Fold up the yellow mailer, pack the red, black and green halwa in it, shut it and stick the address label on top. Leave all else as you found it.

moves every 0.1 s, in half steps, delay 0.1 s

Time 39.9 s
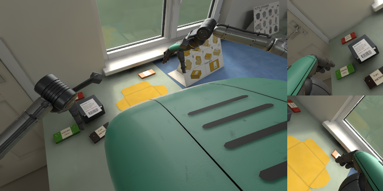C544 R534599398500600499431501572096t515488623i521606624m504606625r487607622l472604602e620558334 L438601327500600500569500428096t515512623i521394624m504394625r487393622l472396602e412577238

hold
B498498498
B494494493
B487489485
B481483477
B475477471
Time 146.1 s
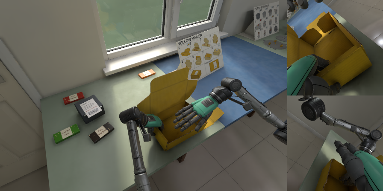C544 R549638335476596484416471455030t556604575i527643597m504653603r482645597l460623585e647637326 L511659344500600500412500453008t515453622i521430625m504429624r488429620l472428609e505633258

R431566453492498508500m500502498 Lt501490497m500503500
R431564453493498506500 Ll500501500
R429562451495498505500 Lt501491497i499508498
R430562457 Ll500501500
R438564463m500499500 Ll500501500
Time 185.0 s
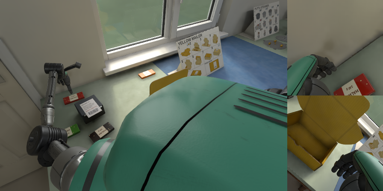C544 R586623342500600500438500579042t515518624i521576625m504575625r487576621l473578609e643624270 L389642412500600500550500413077t515500625i521407626m504407625r487407622l472405607e417612309

L501498502
hold
L502498501
hold
hold
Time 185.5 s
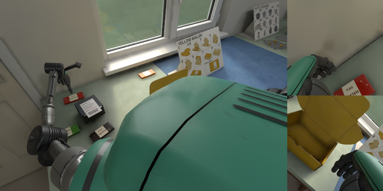C544 R586623342500600500438500579042t515518624i521576625m504575625r487576621l473578609e643624270 L389641412500600500550500413077t515500625i521407626m504407625r487407622l472405607e417612310

hold
L502532501t500498500i500504500m500504500r500504500l501504501
L503564503
L503578503i500504500r500504500
L502568501t500498500l500501501
L502562499m500501500
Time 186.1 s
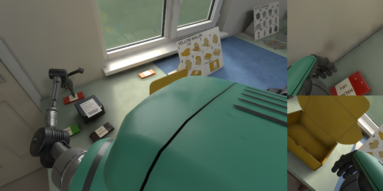C544 R586623342500600500438500579042t515518624i521576625m504575625r487576621l473578609e643624270 L390654413500600500550500413071t515498625i521411626m504411625r487411622l473409608e419617309

L502552499t500498500
L500532500
Li500501500m500501500
L500500500t500495500i500504500m500502500
Lt500499500i500501500m501500500
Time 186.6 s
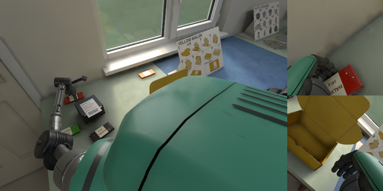C544 R586623342500600500438500579042t515518624i521576625m504575625r487576621l473578609e643624270 L390663413500600500550500413068t515496625i521412626m504412625r487411622l473410609e420619309

Lt500498500i500501500m500501500
Lt500501500i500498500m500499500
Lt500497500i500505500m500506500r500505500l500506500
Lt500492500i500511500m500511500r500511500l500511500
Lt500491500m500511500r500512500l500511500
Lt500491500i500504500m500505500r500505500l500504500
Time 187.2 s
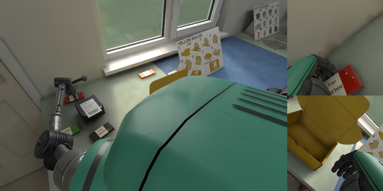C544 R586623342500600500438500579042t515518624i521576625m504575625r487576621l473578609e643624270 L390663413500600500550500413054t515489625i521420626m504420626r487419622l473418609e420619309

Lt500499499m500500499r500505500l500504500
Lt500492499i500504499m500501499r500501500
Lt500486498i500508499m500504499r500502500
Lt500483498i500509499r500502499
Lt500481498i500511499m500507500l500502500
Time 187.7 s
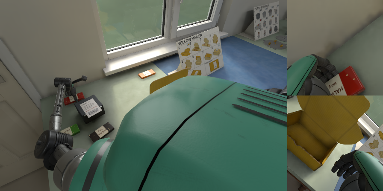C544 R586623342500600500438500579042t515518624i521576625m504575625r487576621l473578609e643624270 L390663413500600500550500413051t516488624i521422626m504422626r487422621l473425609e420619309

Lm500507499l500503500
Ll500503500
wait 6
L501452498
L501404498
L500376500
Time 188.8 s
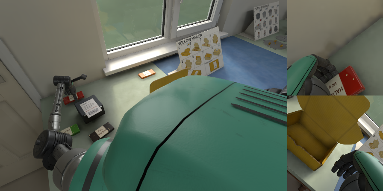C544 R586623342500600500438500579042t515518624i521576625m504575625r487576621l473578609e643624270 L390654413500600500550500413051t516488625i521423626m504422626r487423621l473427609e419617309

L500380500
L500382500
L499384498
L499384498
L499384498
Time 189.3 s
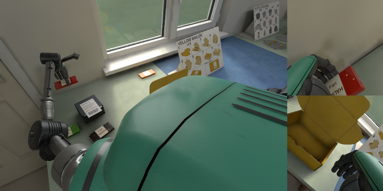C544 R586623342500600500438500579042t515518624i521576625m504575625r487576621l473578609e643624270 L390623413500600500550500413051t516488625i521423626m504422626r487423621l473427609e419606314

L502384499
L502386499
L503388497
L509394495
L520406490500500500500
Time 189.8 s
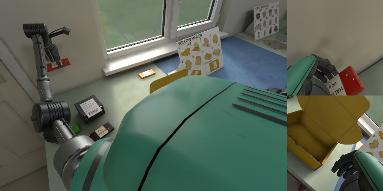C544 R586623342500600500438500579042t515518624i521576625m504575625r487576621l473578609e643624270 L391594413500600500550500413051t515488625i521423626m504422626r487423621l473427609e424592324

L536420486500502500500
L550438480500514500500
L566452476500526500500
L580470468500532500500e486516487
L593484462498532501500e486526485
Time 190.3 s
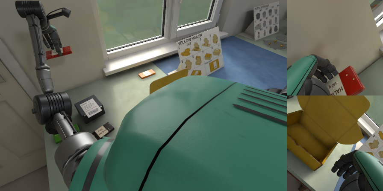C544 R586623342500600500438500579042t515518624i521576625m504575625r487576621l473578609e643624270 L405579407500600501536501407051t515488625i521423626m504422626r487423621l473427609e425589324

L603494459498532501500
L607498458499534498500
L609498458499534498500e488520485
L609498458499534498500e477502475
L608500456498534499500e474490472
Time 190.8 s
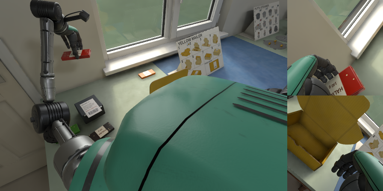C544 R586623342500600500438500579042t515518624i521576625m504575625r487576621l473578609e643624270 L433578397499600501508501400051t515488625i521423626m504422626r487423621l473427609e421595320

L608502456497534497500e477484475
L610500455497532497500e483482482
L611500457499532498500e495488495
L611500457499534498500e501488502
L609500458499534496500
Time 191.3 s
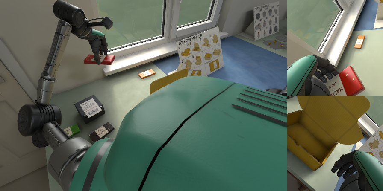C544 R586623342500600500438500579042t515518624i521576625m504575625r487576621l473578609e643624270 L461578385499600501478500402051t515488625i521423626m504422626r487423621l473427609e418591317

L608500456499534496500t499481497i499511498e515494519
L609500458499534498500e521492523
L609498458499532498500e529496531
L611498457498532499500e537498537
L609500458498534499500e537492536
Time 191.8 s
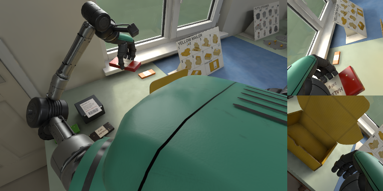C544 R586623342500600500438500579042t515518624i521576625m504575625r487576621l473578609e643624270 L489578374500600500451500413051t514488624i521423625m504422626r487423621l473427609e424590324

L609498458499534498500e538484533
L606500456499532498500e545490535
L606498456499532498500e557492540
L605502459499532498500e561496539
L601506462499532498500
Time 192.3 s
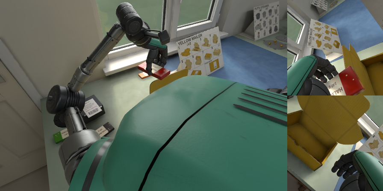C544 R586623342500600500438500579042t515518624i521576625m504575625r487576621l473578609e643624270 L517579363500600500428500431051t514488624i521423625m504422626r487423621l473427609e437587334

L590516465499532498500t501482498
L576532469500530500500
L560550475500522500500
L545564481
L530580488
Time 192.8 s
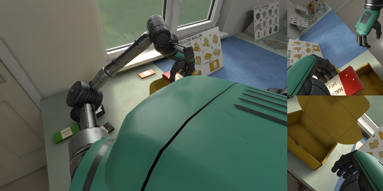C544 R586623342500600500438500579042t515518624i521576625m504575625r487576621l473578609e643624270 L535589356499600500414499448051t515489624i521423625m504422626r487423621l473427609e447592339

L517594493
L505606496
L499612498
L499612498
L499612498
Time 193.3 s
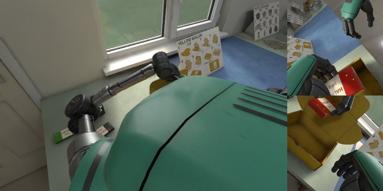C544 R586623342500600500438500579042t515518624i521576625m504575625r487576621l473578609e643624270 L538616355500600500415500448051t515489624i521423625m504422626r487423621l473427609e441606333

L499614498
L499606498
L499566498502502499500
L500524500
L500500500
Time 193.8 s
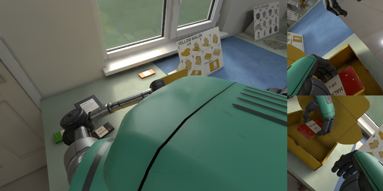C544 R586623342500600500438500579042t515518624i521576625m504575625r487576621l473578609e643624270 L538637355500600500414500449051t515489624i521423625m504422626r487423621l473427609e436615327

hold
hold
hold
L500540500
L500580500
L500598500
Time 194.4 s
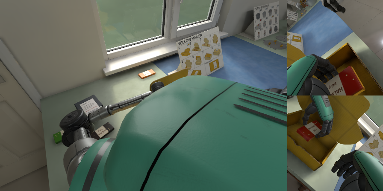C544 R586623342500600500438500579042t515518624i521576625m504575625r487576621l473578609e643624270 L538645355500600500414500449051t515489624i521423625m504422626r487423621l473427609e436618325

L500588500
L500570500500500500500
L499548498
L499524498t502481497m501507498r500501501
hold
